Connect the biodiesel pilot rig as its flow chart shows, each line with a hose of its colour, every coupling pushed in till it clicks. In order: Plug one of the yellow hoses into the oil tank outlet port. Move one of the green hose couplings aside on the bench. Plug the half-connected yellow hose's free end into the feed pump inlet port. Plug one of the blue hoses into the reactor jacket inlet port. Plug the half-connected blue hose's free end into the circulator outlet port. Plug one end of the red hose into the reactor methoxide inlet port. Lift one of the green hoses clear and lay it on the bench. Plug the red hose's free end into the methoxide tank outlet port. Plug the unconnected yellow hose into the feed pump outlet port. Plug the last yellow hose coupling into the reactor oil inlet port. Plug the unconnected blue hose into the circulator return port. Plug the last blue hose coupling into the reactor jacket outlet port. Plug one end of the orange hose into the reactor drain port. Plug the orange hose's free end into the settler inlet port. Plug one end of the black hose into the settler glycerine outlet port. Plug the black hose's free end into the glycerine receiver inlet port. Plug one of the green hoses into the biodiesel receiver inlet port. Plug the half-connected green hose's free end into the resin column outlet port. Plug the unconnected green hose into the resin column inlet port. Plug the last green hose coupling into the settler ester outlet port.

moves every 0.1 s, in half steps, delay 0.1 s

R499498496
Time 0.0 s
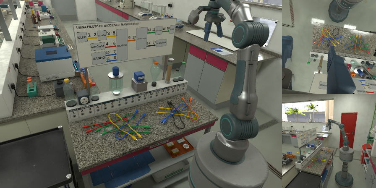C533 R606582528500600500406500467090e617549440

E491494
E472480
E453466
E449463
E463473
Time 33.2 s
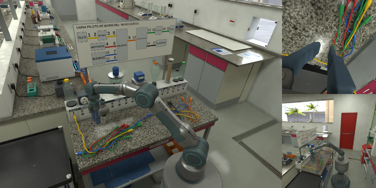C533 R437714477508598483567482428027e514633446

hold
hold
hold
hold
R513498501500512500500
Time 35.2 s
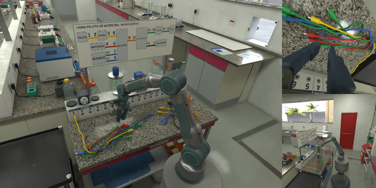C533 R472718489482598492425481436027e546609441

R557502518500570500500
R557502517501570498500
R558502518501570498500
R557504518502570501500
R558504519502570500500
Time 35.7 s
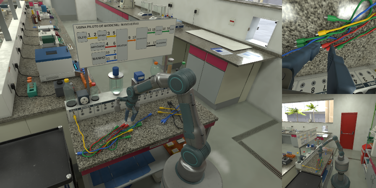C533 R486720494481598504402482494027e555604437

R560504517500572500500
R558504518500572500500
R558506519500570500500
R553506516502562499500
R548506513502556499500
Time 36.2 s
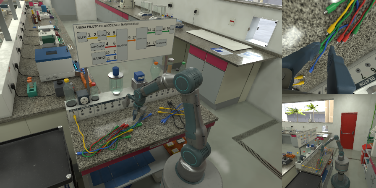C533 R500722499487598514417481553027e561602434

R541508511501548497500
R533506509502538499500
R524504504500526500500
R517502502500518500500
R509500502500510500500
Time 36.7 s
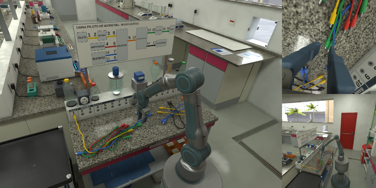C533 R509724501493598518440482578027e563601434

hold
hold
R488508493501500498496
R471520488501502498500
R461530486
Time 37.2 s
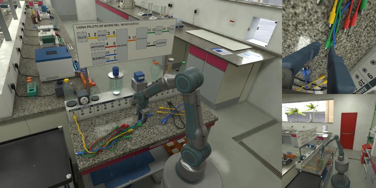C533 R508725501494598518443482580027e562602435

R462534484500502500500
R477532488
R489526495
R500514497
hold
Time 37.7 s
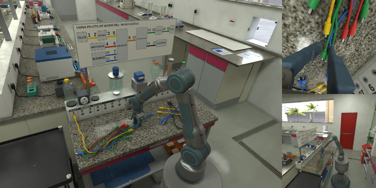C533 R501734499495598518444482581023e554605439

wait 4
R503498500
hold
R503498500
R503498500
hold
hold
R501500498
R501504498
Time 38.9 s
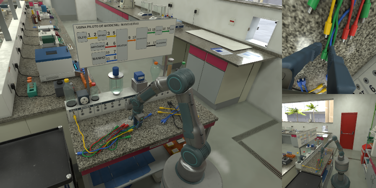C533 R501734499495598518444482581023e554605439

R503508500
R503510500
R503510500
R501510498
R501508498
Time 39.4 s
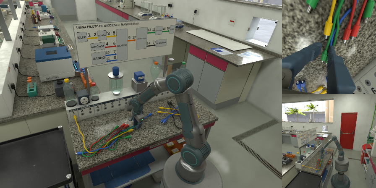C533 R501737499495598518444482581023e553606440

R504510498
R504508498
hold
hold
hold
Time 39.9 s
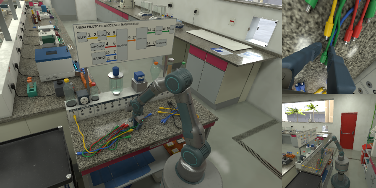C533 R501738499494598519444481581023e552607441

hold
R511502485
R519502474
R522498469
R519490477
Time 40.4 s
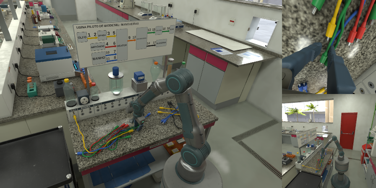C533 R503739496494598519444481581023e553606440

R513474489
R506458502
R516450505
R532448503
R540452499
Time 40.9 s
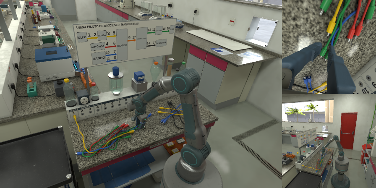C533 R507731494495598518444482581023e558603435

R537456500
R529468501
R520476500
R511488498
hold
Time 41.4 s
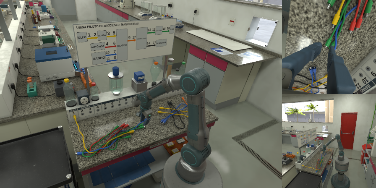C533 R514722494494598518444482581023e567599429

hold
hold
R512512511500508500503
R522530524500516500500
R529546532500520500500
R529552533500520500500
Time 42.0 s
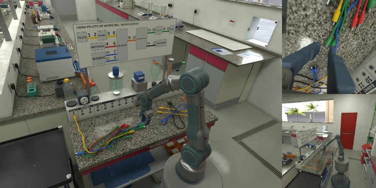C533 R516725497495598518448482584026e566600431

R523552523502514501500
R515548510502508501500
R508538497
R506528487
R510514476
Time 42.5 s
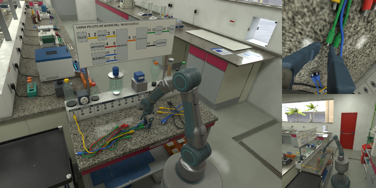C533 R520738502497598519458482589026e561604440

R512504468500502500500
R508498479500510500500
R499498497500516500500
R495500506500520500500
R491498507500518500500
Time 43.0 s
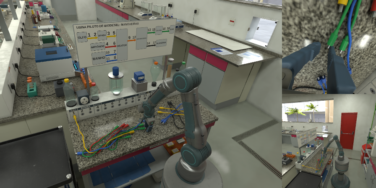C533 R522740497499598519463482591026e560603439

R479498498500512500500
R467500491
R463500486
R462500488
R468502490
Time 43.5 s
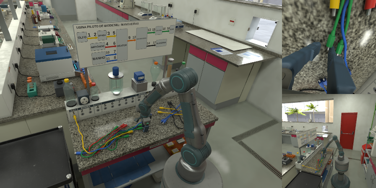C533 R516740497501598519471482594026e557605440

R475502492
hold
R494502498
hold
hold
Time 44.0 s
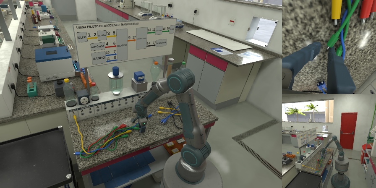C533 R511740495501598519471482594025e554605440

hold
R498486499
R500468500
R504448499502496501500
R509438499502492501500
R511440498500488500500
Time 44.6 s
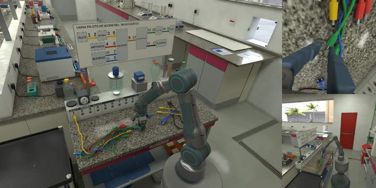C533 R510735496500598519470482594026e557604437

R511452498500484500500
R511466498500484500500
R510476498500488500500
R505486498500492500500
hold
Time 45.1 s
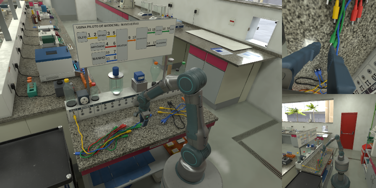C533 R513724495498598519459482589026e565600430

hold
hold
R513510509489500495497
R524522519479500492500
R528536525476502490500
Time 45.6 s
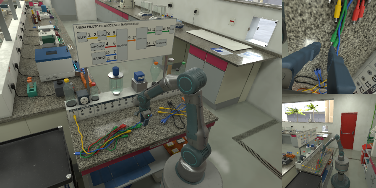C533 R514725496500599515457487589026e564601432

R526540520479500492500
R517546511487500494500
R508550502
R504544497
R501532498
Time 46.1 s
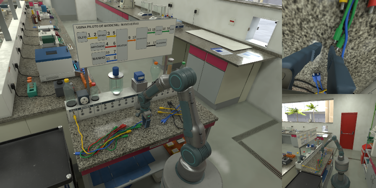C533 R518737500505600502457501590023e557606445

R501514498
R501504498
hold
hold
R494498517
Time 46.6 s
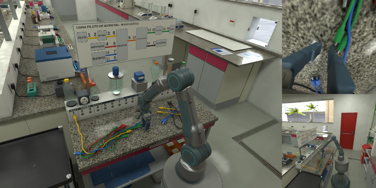C533 R518741500505600502457500590023e555608447

R483498534
R476498549
R476498549
R482500542500500500500
R488498530
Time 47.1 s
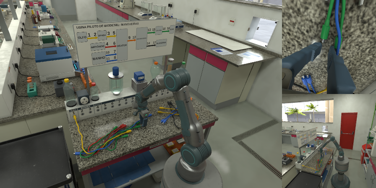C533 R513740510505600502457500590023e552611452

R495498515
hold
R501498498
hold
hold
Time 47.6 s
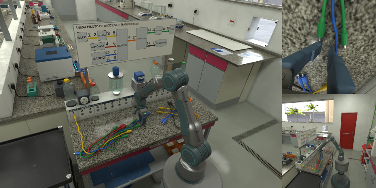C533 R512741513505600502457500590023e551613455

hold
R501480498500500500503
R502460496
R497436488504500502500
R494426475507500503500
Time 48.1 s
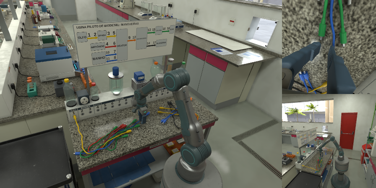C533 R512736512505600502457500590026e552611453

R490430457513500506500
R487448445514500507500
R485474439514500507500
R486492446514500507500
R489502459511500505500
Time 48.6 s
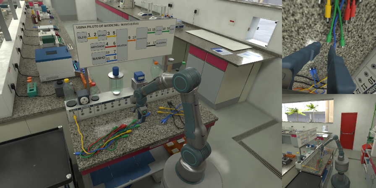C533 R508723500500599514457487590026e560603437

R492502471507500504500
R496502485
hold
hold
R495506506507496504497
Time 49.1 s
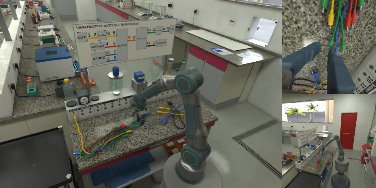C533 R507724495498598519458482589026e561601432

R486516515516494508500
R480526521520492513500
R476532524522490514500
R481536517518492512500
R486536508513494510500
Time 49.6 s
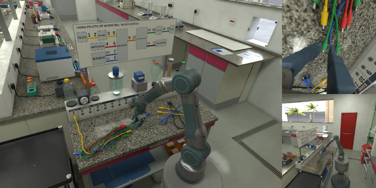C533 R502730500489594532454466582023e559602433

R493532503
R500530500
R503522499
R504516498
R501506498
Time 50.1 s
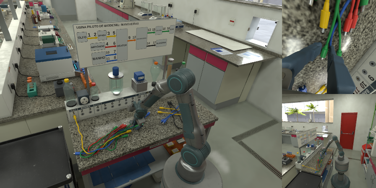C533 R501738501485592536454462580023e554605438

hold
hold
R503502499
hold
hold
R502502501
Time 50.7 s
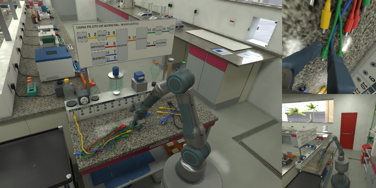C533 R501739501485592536454462580022e553605438

hold
hold
R502502501503500499478
hold
hold
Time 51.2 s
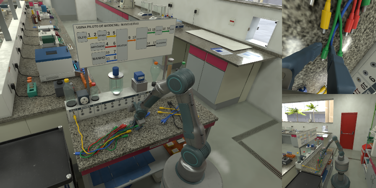C533 R501739501485592536454461580022e553605438

R502500501500500500500
hold
hold
hold
hold
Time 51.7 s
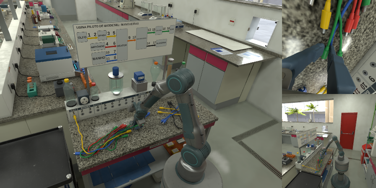C533 R501739501485592536454461580015e553605438

R503480499498500499500
R504454500495500497500
R504426500492502495500
R506412494488502493500
R510410483485502491500
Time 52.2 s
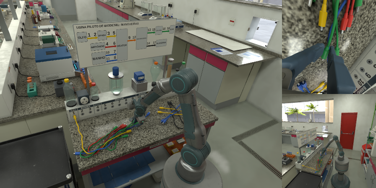C533 R501731501487593533453465581015e558603435

R520420468483504490500
R531448449484510492500
R542476432483514493500
R549510420484516491500
R549536419484516492500
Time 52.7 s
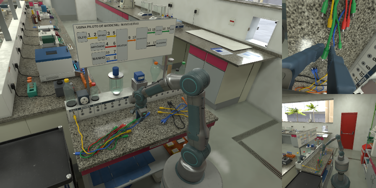C533 R507716491495598520457480588015e567599425

R539564434487512494500
R527580455491508496500
R515582476
R506570490
R504550495
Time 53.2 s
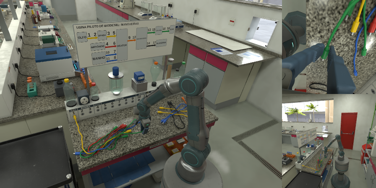C533 R515732477502599511464490593015e564600427

R501534496
R501516498
hold
hold
hold
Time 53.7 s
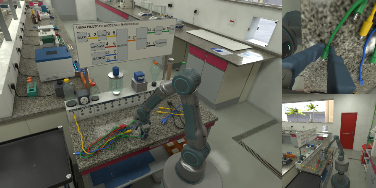C533 R515740477502599511464490593015e559602431

R501496503500500500519
R500496506
hold
hold
hold
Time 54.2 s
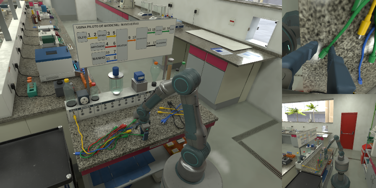C533 R514740478502599511464490593034e558602432

hold
hold
R503476499
R497454501
R484438509502494501500
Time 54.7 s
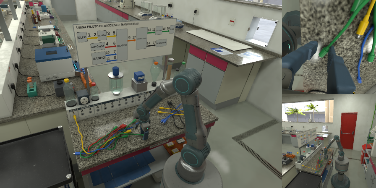C533 R514737478502599511464490593034e559602431

R464436520502486501500
R435442536504476502500
R414454549505468502500
R404474554505466503500
R406488551504466505500
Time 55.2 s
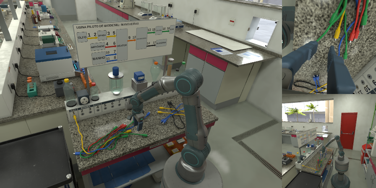C533 R499723486498599514447487584034e560601429

R420498542505470506500
R439502533505476507500
R456502523505484504500
R471500516503490503500
R484500507501494501500
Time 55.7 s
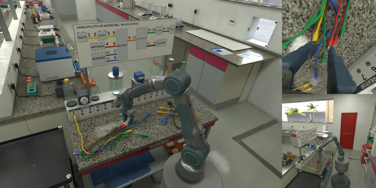C533 R482724495492598516431483570034e549606437

hold
hold
hold
R521492499500502503492
R542488498
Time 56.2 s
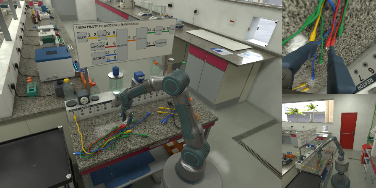C533 R481724496491598516430482569034e548607438

R569480497497504503500
R586476497497506503500
R603472497497508503500
R609472495497508503500
R602474495497508503500
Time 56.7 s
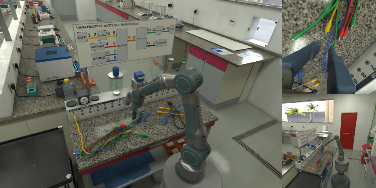C533 R498720496489598515433481572026e561601432

R589478496497506503500
R573482497499506501500
R561484498497506500500
R544488499
R531490498
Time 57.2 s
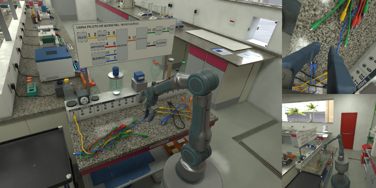C533 R521714495487598513439481577026e574598424

R515494497500500500500
hold
hold
R501498498
hold
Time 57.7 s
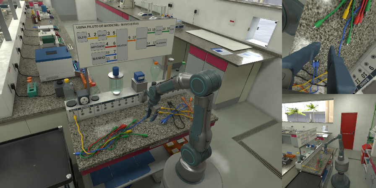C533 R523714495487598513439481577026e576597422

hold
B500504500
B499515500
B497531500
B495546500
B495554500
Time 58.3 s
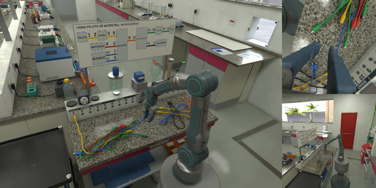C533 R516714492486598513439481577026e571597419

B495556500
B495552500
B496543500
B497528500
hold
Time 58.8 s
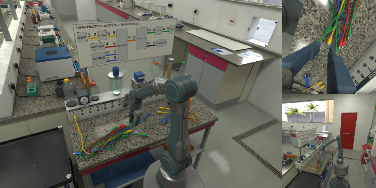C533 R492714480487598513439481577026e547597408

hold
hold
hold
hold
hold
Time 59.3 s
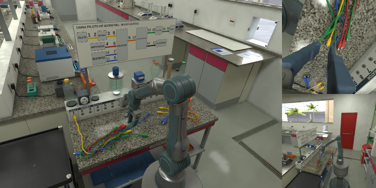C533 R491714480487598513439481577026e544597407

hold
R496514502496500499496
R489532507491500495500
R482552511485500493500
R480560514482500490500
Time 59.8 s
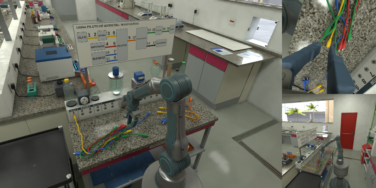C533 R490718481489599509438486577022e541598411

R481562513482500490500
R484558510485500493500
R488550506490500497500
R493544502494500498500
R499536502
